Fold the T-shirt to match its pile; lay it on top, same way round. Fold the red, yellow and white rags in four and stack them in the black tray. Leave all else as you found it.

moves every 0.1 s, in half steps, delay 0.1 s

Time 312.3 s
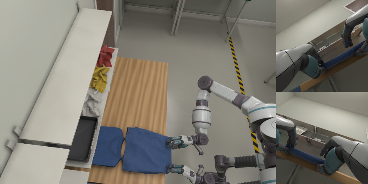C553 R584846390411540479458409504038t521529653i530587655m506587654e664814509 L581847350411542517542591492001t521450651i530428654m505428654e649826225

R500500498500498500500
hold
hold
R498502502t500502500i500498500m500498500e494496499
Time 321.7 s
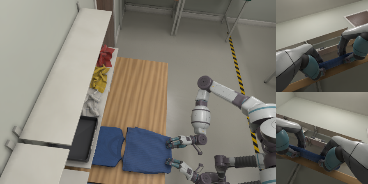C553 R583847390411540478458409504003t523548651i530570653m506572654e663813509 L580847362417540540542591496005t523451649i530427652m506423653e647826227

Lt501490497
Lt501489497i500509498m500505499
Lt501488496i500510497
Lt501488496i499511497m500506498
Lt501487495i499512496m500507498
hold
Lt501486495
Li500512496
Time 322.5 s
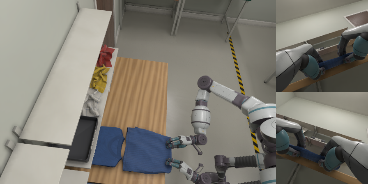C553 R583847390411540478458409504003t523548651i530570653m506572654e663813509 L580847362417540540542591496003t523450650i530428653m506427654e647826227

Lt501485495m501506498
Lm501507498
Li500513496
Lt501484494
Lm500508497
Lt501483494i499513495
hold
Li499514495
R500498500 L498498500m501508497
R498494500 L498494500t501482494
R498486500498500498500 L498488500498500498500t501482493e492488498
R498480500 L498480502t501481493i499515494m500508496
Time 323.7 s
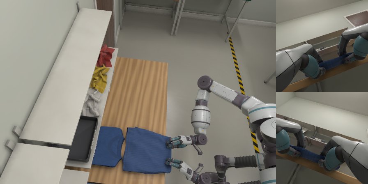C553 R583846390411540478458409504002t523548651i530570653m506572654e663813509 L580846362417540539542591496002t523451652i530429654m506428654e647825227

R498472500501500496500 L496472501501500496500m500509496
R496468501501500494500e497478505 L496468499499500494500
R496462501499500494500e495474505 L496462499499500494500
R496458501499500494500e496472507 L496458499499500494500
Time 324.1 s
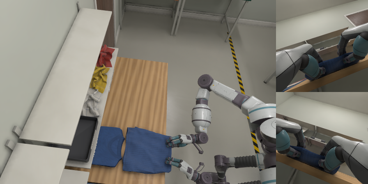C553 R582840390413543478455411504002t523548651i530570653m506572654e662808510 L579840362419543539545589495002t523451652i529428654m506429654e645822226

R494454501499500494500e498472510 L494454499499500494500
R494446501497500493500e496468509 L494446501500500492500
R492440500498500491500e496462509 L492440500498500491500
R492434500500500490500e495456511 L491434502498500489500
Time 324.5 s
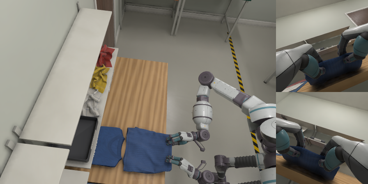C553 R580829390415548477450414505002t523548651i530570653m506572654e662802512 L578830362422548539550586495002t523451652i529428654m506429654e643816224

R491428502501500488500e495450511 L491428502498500489500
R491426502499500487500e494448509 L492426500499500487500
R492422500499500487500e492444508 L492422500499500487500
R492422500499500487500e492442506 L492422500499500487500
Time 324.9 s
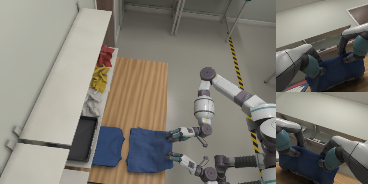C553 R578814390420555477442418506002t523548651i530570653m506571653e660790514 L576815362426555539558581494002t523451652i529429654m506429654e638806224

R494422501499500487500e495442505 L492420500499500487500
R493422503499500487500e497440505 L492422500499498487500
R494424501499500487500e495442503 L496426501498498489500
R494426501498500489500e497444503 L496426501498500489500
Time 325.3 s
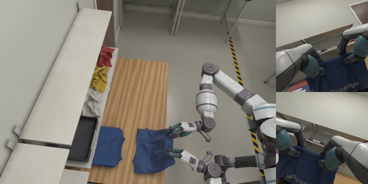C553 R577798390425562476435424506002t523548651i530570653m506571653e659778515 L574798363431562538565576494002t523451652i529429654m506429654e633795225

R496428501498500489500e500446502 L494426499498500489500
R496430501500500490500e500446500 L496430499498500489500
R496428501500500490500e499446496 L496430501499500487500
R496430501499500487500e502446500 L496430501499500487500
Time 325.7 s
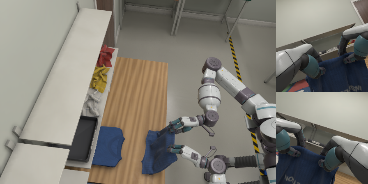C553 R576783390431568476429430507002t523548651i530570653m506571653e659766515 L573783363437568538571570493002t523451652i529429654m506429654e629783226

R498430502499500487500e501450496 L496428501498500489500
R498428502498500489500e501450494 L496428501498500489500
R496428501498500489500 L498428500498500489500
R498430500498500489500 L498430500498500489500e492446508
